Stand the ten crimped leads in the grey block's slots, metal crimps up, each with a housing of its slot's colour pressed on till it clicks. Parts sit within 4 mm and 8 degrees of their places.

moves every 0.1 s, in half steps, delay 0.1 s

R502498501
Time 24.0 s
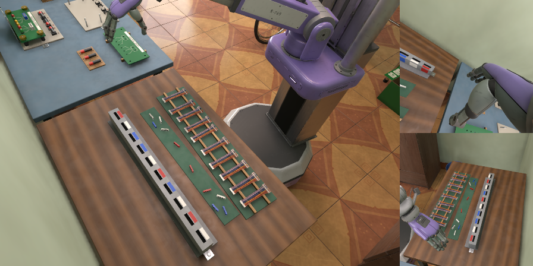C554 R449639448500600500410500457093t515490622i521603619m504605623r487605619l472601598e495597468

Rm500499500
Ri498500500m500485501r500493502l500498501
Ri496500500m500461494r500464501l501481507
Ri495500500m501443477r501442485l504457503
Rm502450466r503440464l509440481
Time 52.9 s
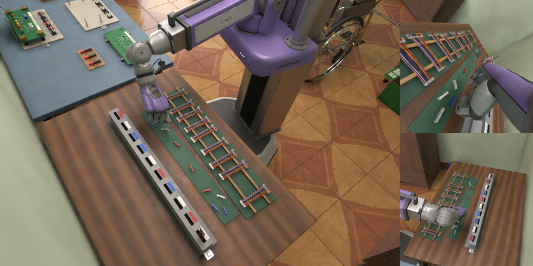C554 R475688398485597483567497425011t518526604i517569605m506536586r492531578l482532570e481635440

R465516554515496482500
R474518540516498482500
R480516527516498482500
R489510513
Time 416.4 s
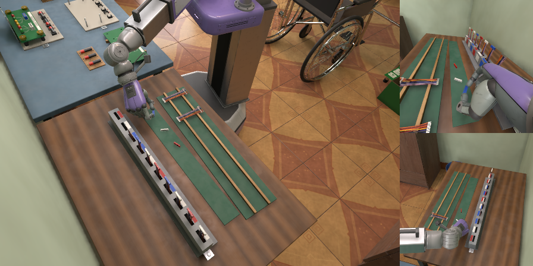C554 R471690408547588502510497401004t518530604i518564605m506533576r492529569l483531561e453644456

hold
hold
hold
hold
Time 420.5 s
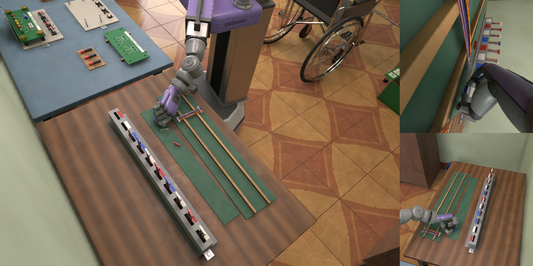C554 R470696408421560487514497401003t518531604i518565605m506533576r492529569l483531561e506656466

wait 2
Rt500502499
R499500502i501497498m500500501l500500502
Rt500501499m500500502r500501500
Rt500501500i500498499
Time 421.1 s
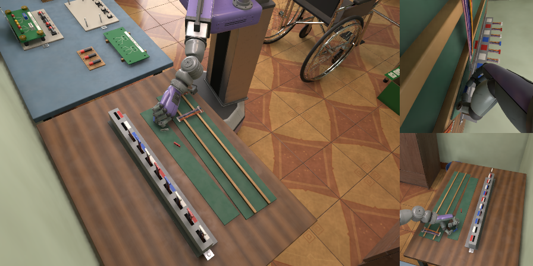C554 R470697408421560487514497401003t518531604i518565605m506533576r492529569l483531561e506656466

Rt500501500i500499500m500500499r500500499l501500500
R502498501t500499500i500500501r500499499l500500499
Ri500501501
Rt500498500i500502500
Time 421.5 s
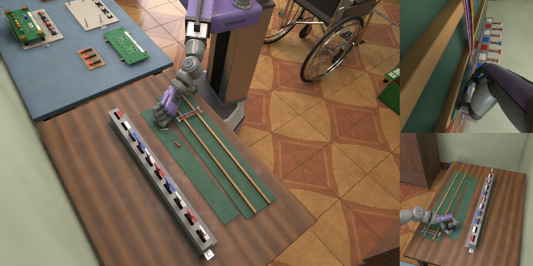C554 R470697408421560487514497401004t518530604i518565605m507533576r492529569l483531561e506656466

Rm500501505r500501503l500500502
Rm500502508r499502506l500501504
Rm500502508r499502506l500501507
Rm500501503r499501505l500501506
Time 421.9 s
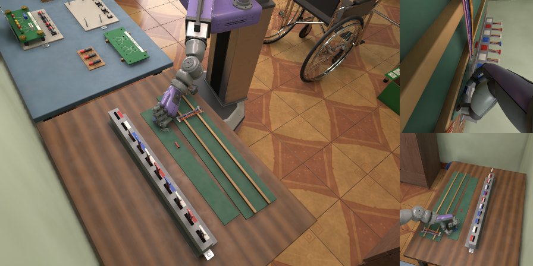C554 R471697408421560487514497401007t518529604i518567606m507534580r492530572l482531563e506656466

Rm500501503l500501502
R501498503m500501503r500500502l500501502
R505494504l500500502
R509488503l500500503
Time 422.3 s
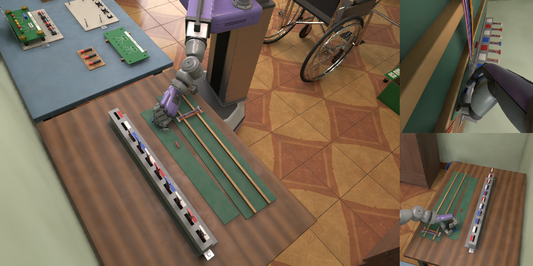C554 R471697408421560487514497401008t518528604i518567606m507536586r491531577l482532568e506656466

R511472504
R509460503
R505468504
hold
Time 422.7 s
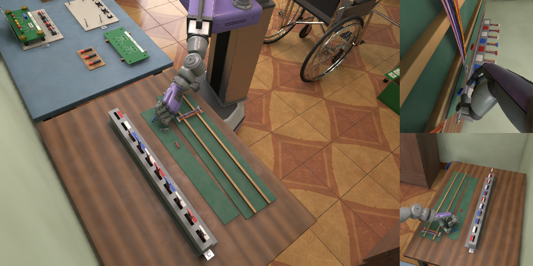C554 R473693409421560487514497401008t518528604i518567606m507536587r491531579l482532570e508653467

hold
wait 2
R497498501
hold
hold
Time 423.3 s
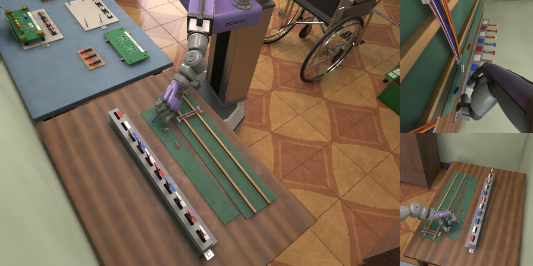C554 R473691409421560487514497401008t518528604i518567606m507536587r491531579l482532570e508651467

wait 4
R498488499501506490500t499498500i499502500
R496478499503510480500
R494472498501514471500
R492476499501516466500
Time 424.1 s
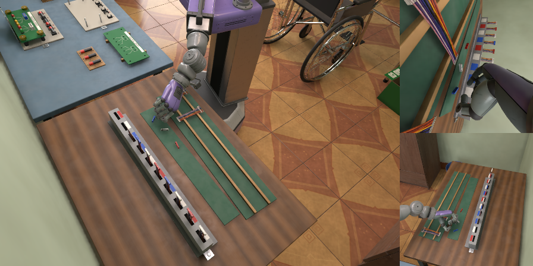C554 R472690408425565490511497401010t517527604i517569606m507536587r491531579l482532570e507648465

R492480497499516464500
R492486497499516464500
R492490497499516464500
R490492499498518463500
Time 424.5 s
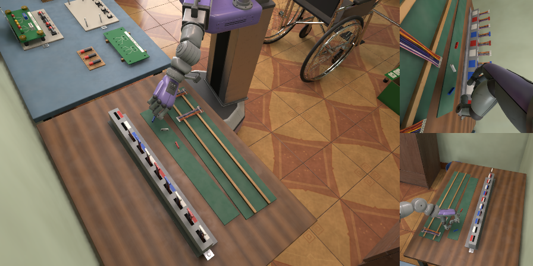C554 R472687408441580497500496400011t517527604i517569606m507536587r491531579l482532570e502641462

R490498499497518465500
R490502499495516465500
R490506499495516465500
R491508501493516464500
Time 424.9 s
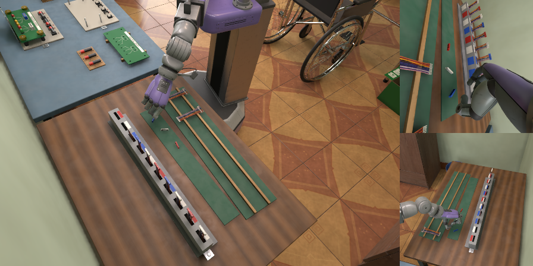C554 R471687408458591501489496401011t517527604i517569606m507536587r491531579l482532570e495637460

R491512501492518466500
R491516501491516465500
R491520503491516465500
R492520504491514470500
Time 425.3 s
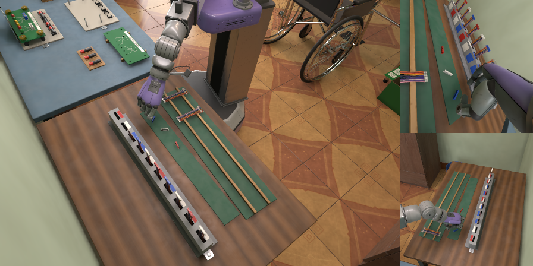C554 R470689407484599500476496403011t517527604i517569606m507536587r491531579l482532570e488637460

R497512503494510481500
hold
R499500502499502497500
hold
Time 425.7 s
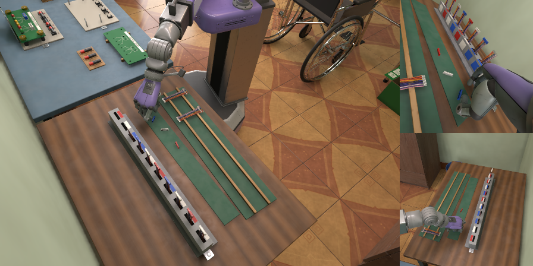C554 R470692407498600496468496405011t517527604i517569606m507536587r491531579l482532570e483640461

hold
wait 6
R501502503500498500500
R505506504500496500500
R503512505
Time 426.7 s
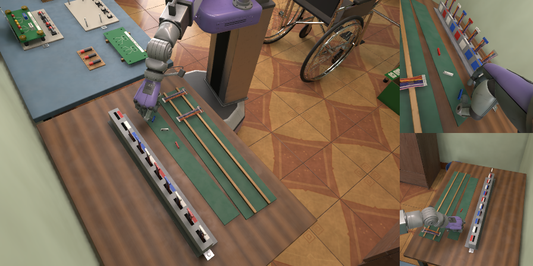C554 R470693408498600496469496405011t517527604i517569606m507536587r491531579l482532570e483640461

R501516504
R499518502
R500518500
R499512502
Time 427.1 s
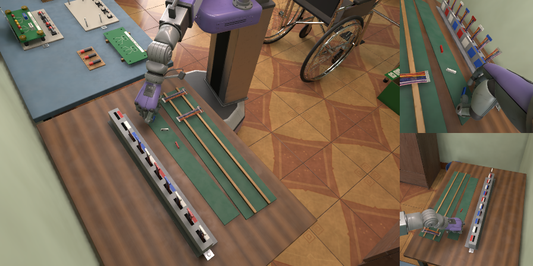C554 R470696408498600496470496405011t517527604i517569606m507536587r491531579l482532570e483642461

R499508502
hold
hold
hold
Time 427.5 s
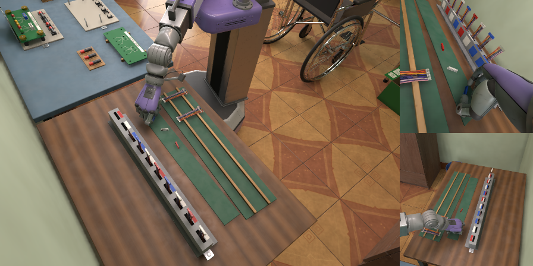C554 R470698408498600496470496405011t517527604i517569606m507536587r491531579l482532570e483644461

Rt500503500i500496499
Rt501505500i501495499
hold
Rt500500499i500499500r500500499
Rt500501499i500498499m500499497r500499496l501500498
Rm500498496l501499496
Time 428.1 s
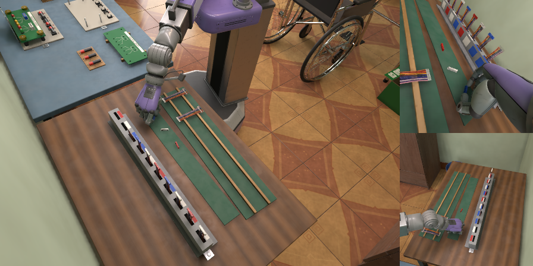C554 R470698408498600496470496405006t518530604i518565605m507536587r491531579l482532570e483644461

R499498502t500503499i500497499m500498496r500499496
R499496502m500498496r500499496l501499496
Ri501496499m500498496r500499496l501499496
Rm500499496r500499496l501500497
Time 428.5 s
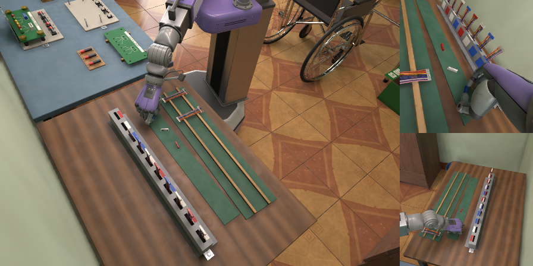C554 R470698408498600496470496405004t518530604i518565605m507534582r491530574l483531565e483644461

Rr500499496
Ri500497499m500501498r500500497
Rt500502499l500500501
hold
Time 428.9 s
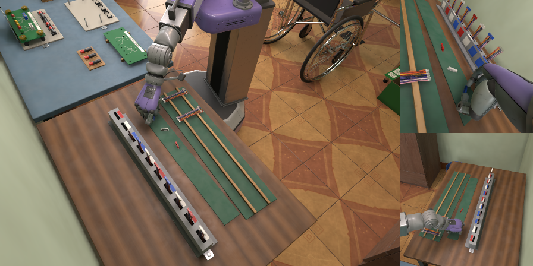C554 R470698408498600496470496405003t518531604i518565605m507533578r492529571l483531562e483644461

R501494503i501495498
R499488502t500503499m500500499r500500497l501500500
R500472500499496502500m500500498
R499456497501492504500
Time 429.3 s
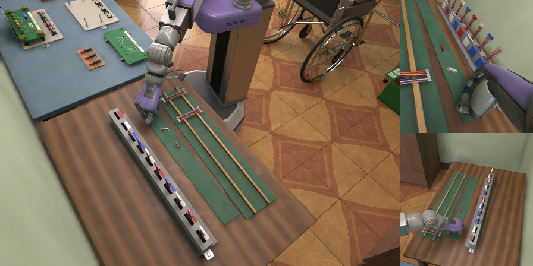C554 R470697408498600496470496405003t518531604i518565605m507534577r492529570l483531562e483643461

R499438491501482509500
R496428482502472513500
R493424470501466517500
R489428463501464517500
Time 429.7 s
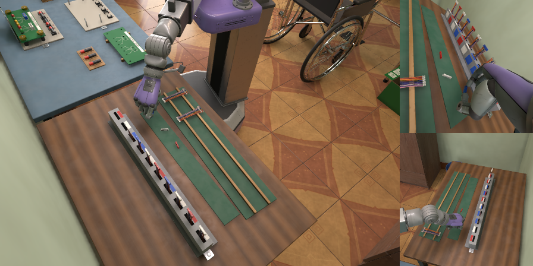C554 R470687406493600496480495402003t518530604i518565605m507534576r492529569l483531561e482635460

R487434458499462516500i501495497r500500497
R482440452496462518500t500504498i501494497m500499498l500500499
R481448449494462517500t500505498m500499497r500500496l500500498
R478458446494462517500t500506498i501493497m500499496r500500496l501500498
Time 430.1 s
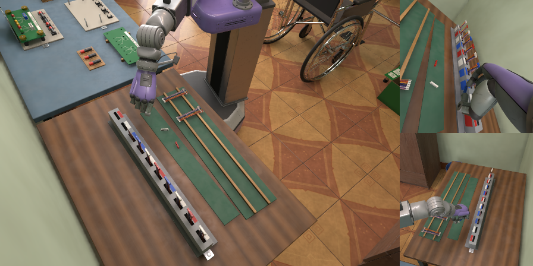C554 R467674398483598493506494400003t518530604i518565605m507533575r492529569l483531561e478625453

R477466448494462517500t500506497i501492496r500500496l501500498
R475474449492464516500m500500498
R475484456492464516500r500500497
R475494462490464516500m500500499
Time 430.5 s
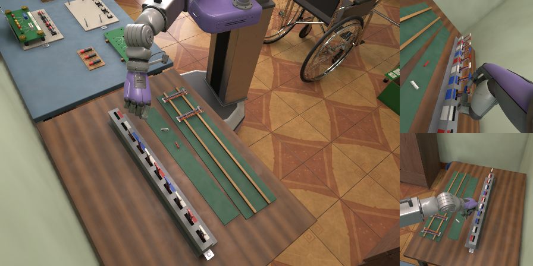C554 R462667387475595484531493405003t518530604i518565605m507532571r492529565l483531557e472620444

R477502473491466514500
R481506481492472512500
R488504492494482506500
hold
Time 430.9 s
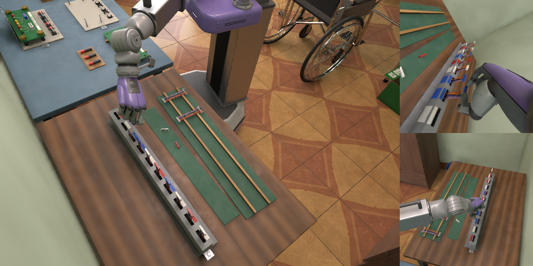C554 R458667381471592474550492414003t518530604i518565605m507532570r492529564l483531557e465621439

Rt500504498i501495498
Rt500502499i501496499m500500502r499501500l501500502
Ri501496498m500500504r499501501l500500504
Rm500501505r499501502l500500505
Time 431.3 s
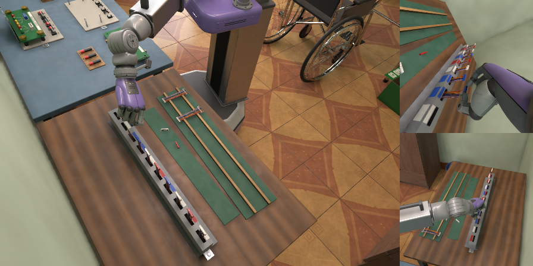C554 R457667379471591471555491417003t518530604i518565605m507532571r492529565l483531557e463622439

Rm500501504r500500502
R501498503
Rm500500502r500500501l501501503
hold
hold
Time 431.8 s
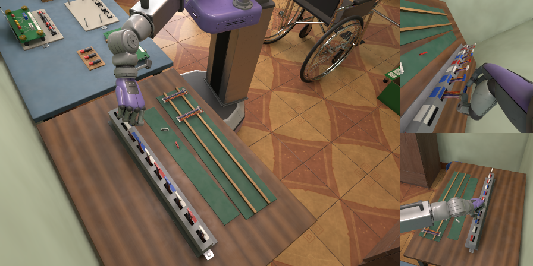C554 R457667380471591471555491417003t518530604i518564605m507533577r492530570l483531562e463622439

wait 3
R496500499496502507500
R493504496489502513500
R491506495485504518500
R491506497485504520500
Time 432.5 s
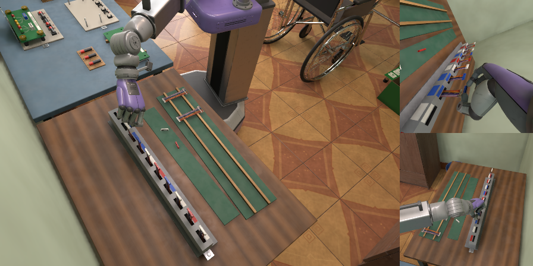C554 R457668379467589469555491417003t518530604i518564605m507533577r492530570l483531562e464623440

R492506497482502523500
R494510498481500525500
R496512499485500518500
R499510502
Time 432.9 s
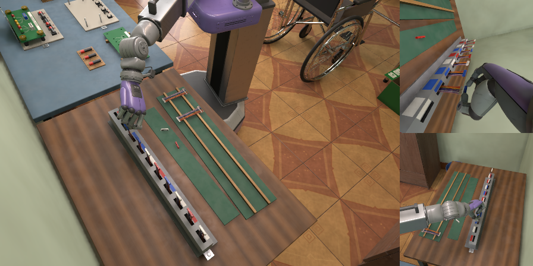C554 R454670377452578459555489417003t518530604i518564605m507533577r492530570l483531562e469629443

R503506503
R506502506
R508498507
R508498509
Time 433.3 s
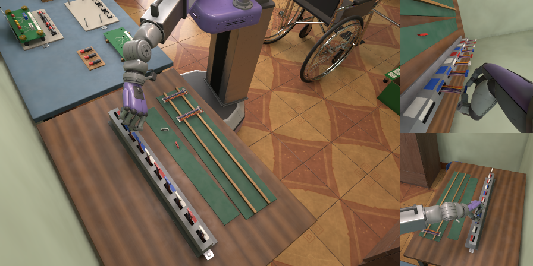C554 R455671378451576457555489417003t518530604i518564605m507533577r492530570l483531562e470631444

hold
R501496504
R499490502503500499500
R499486502506500494500
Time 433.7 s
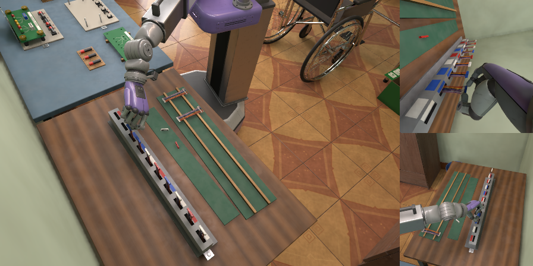C554 R456671378451576457555489417003t518530604i518564605m507533577r492530570l483531562e471631445

R501482503511500485500
R504482506514500477500
R504482506516500476500
R504484506518500477500
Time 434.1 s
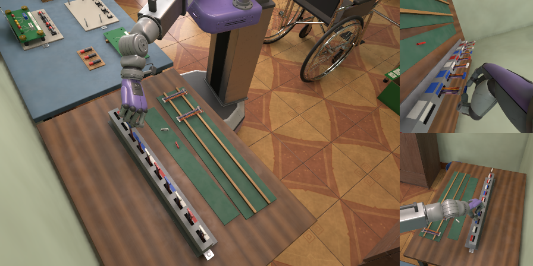C554 R456668379459584463554490416003t518530604i518564605m507533577r492530570l483531562e469627443

R501488503511500485500
hold
R501498503501500498500
hold
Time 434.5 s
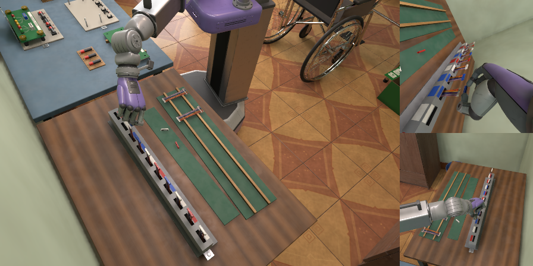C554 R457667380467589469553491416003t518530604i518564605m507533577r492530570l483531562e465623440

hold
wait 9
R503508503490502511500t500503498i500497499m500501501
R504516506481504525500
R506520506477502532500
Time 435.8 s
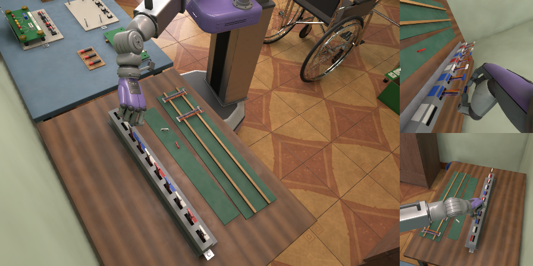C554 R457667379465588468553490416003t518530604i518564605m507533577r492530570l483531562e466624441

R503516505477502532500
R499510504484500522500
R497504501
R496500499
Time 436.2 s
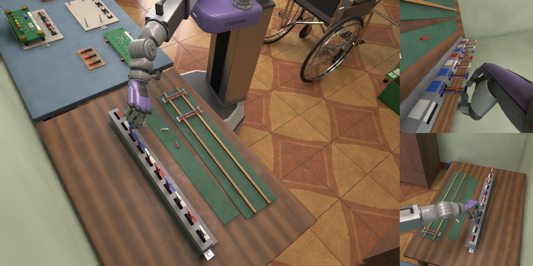C554 R457670380449575457554489416003t518531604i518565605m507534578r492530570l483531562e474632447

hold
R498498499
hold
hold
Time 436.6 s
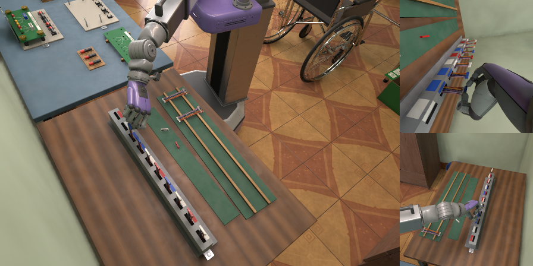C554 R457671379448574457554489417003t518531604i518565606m507534578r492530570l483531562e473632447

hold
hold
R499498502
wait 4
R500498500
hold
R503498499
hold
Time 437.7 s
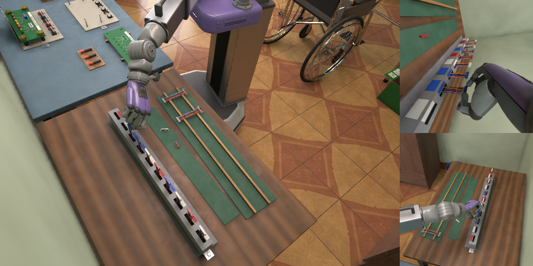C554 R456671379448574457554489417003t518531604i518565606m507534578r492530570l483531562e473632446

hold
hold
R499496502501500496500
R497496501505500491500
R495496503508500488500t499502499i501496497
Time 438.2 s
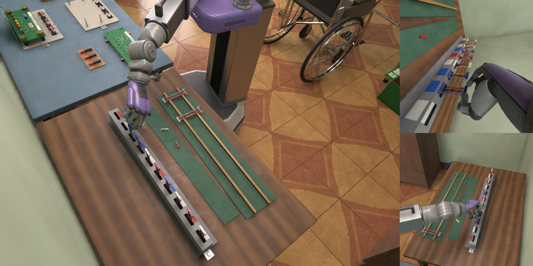C554 R457671378448574457554489417003t518531604i518565606m507534578r492530570l483531562e473632446

R495496503511500485500
R495496503512500483500
R496496501515500482500i501495498m500500499
R496496501515500480500t500503499m500499498r500500497l501500500
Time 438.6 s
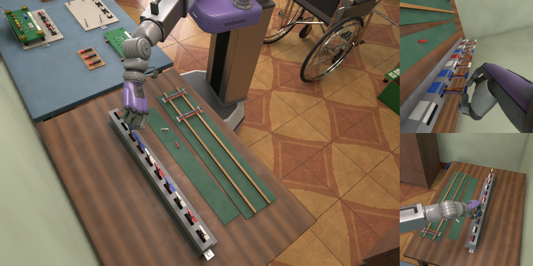C554 R456671379456582462553489416004t517531604i518565605m507534578r492530570l483531562e470629443

R498496499516500478500i501494498m500499497r500500496l501500499
R498498499516500478500m500499497l501500498
R498498499515500480500r499500496
R496496501515500480500i500496498
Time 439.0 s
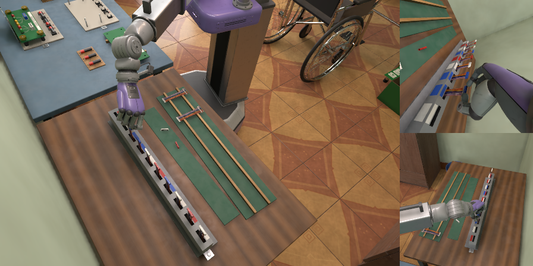C554 R456671379467589470552491415003t517530604i518564605m507533575r492530568l483531561e464626439

R496496501516500478500r500500499
R496496499516500476500m500500501l501500502
R498498499516500476500t500503498m500501502r500500501
R496498499516500476500i500497499m500501503l501500503
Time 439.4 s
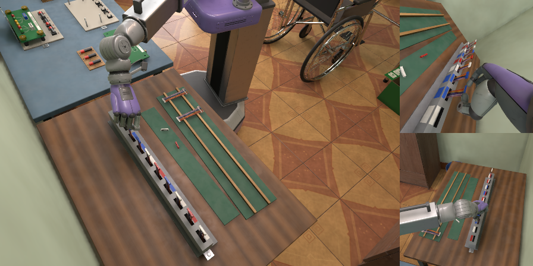C554 R456671379482596481550493414003t517530605i518564605m507533574r492530567l483531560e458623434

R496498501516500476500r499500501
R496498501516500478500
R498498499515500482500
R500498500t501499501i500502500m499501505r500501504l500501505
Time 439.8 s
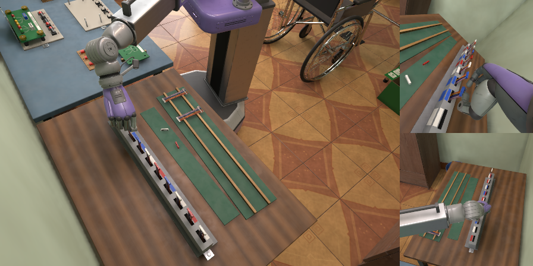C554 R456671379495599491549494413001t517532603i518563605m507533577r492530569l483531562e451622428

R499498502504500495500t500499501
hold
Rm500501503r499501503l500500502
Rm500501503r499501503l500501502
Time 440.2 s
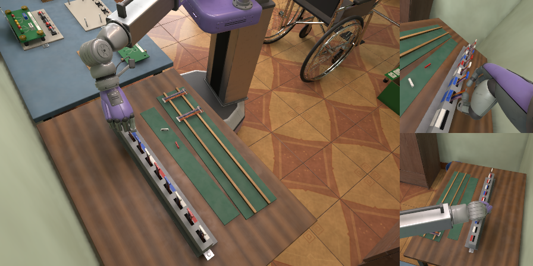C554 R456671379502600496549496413002t517532604i518564604m506534582r492531574l482531566e449622426

Rm500501503l500501502
Rm500501503r500500502l500501502
Rm500501503l500501502
hold
hold
Rl500500501
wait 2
Rt500496500i499503501l500500501
Rt500495501i499505501
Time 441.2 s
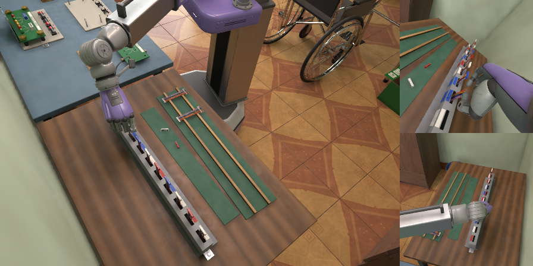C554 R456671379502600496549496413003t517532604i518564604m506536587r491531578l482533570e449622426

Rt500496500
Rt500498500
R501494503
R501486503
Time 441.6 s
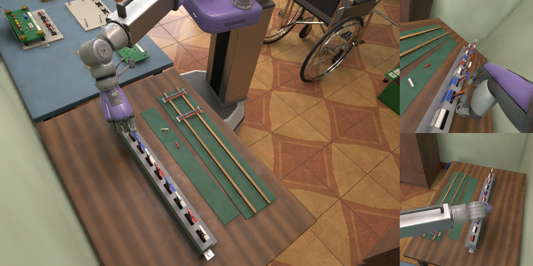C554 R456671379502600496549496413010t517527604i517569605m506536587r491531578l482532570e449622426

R501476503
R501470503
R508472507496502505500
R520480515490504516500
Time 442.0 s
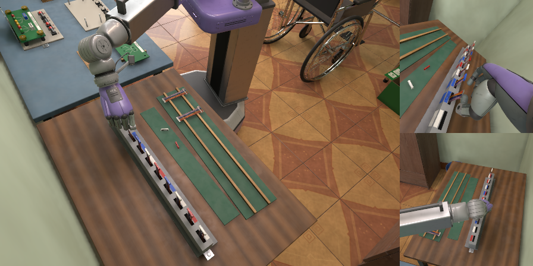C554 R456667379502600496549495413010t517527604i517569605m506536587r491531578l482532570e449619426

R533492522485504527500
R537504523482506534500
R534514520481506538500
R532524517480506540500
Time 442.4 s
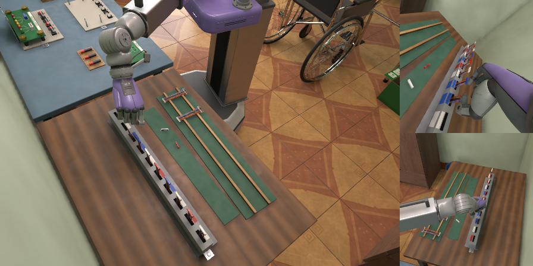C554 R460666381487598488547495412010t517527604i517569605m506536587r491531578l482532570e460618434

R525530513480506540500
R518536508481508538500
R511542504483508539500
R504544501482508540500
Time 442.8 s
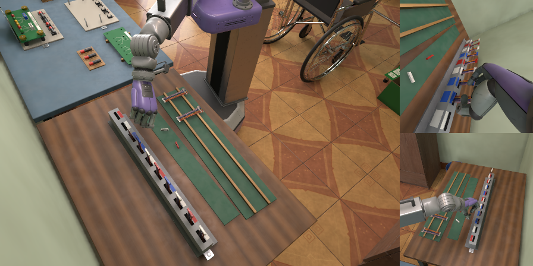C554 R464673383459588476544496410010t517527604i517569605m506536587r491531578l482532570e476625442

R497540497483506539500
R491536495485504533500
R491524495490504524500
R494512498
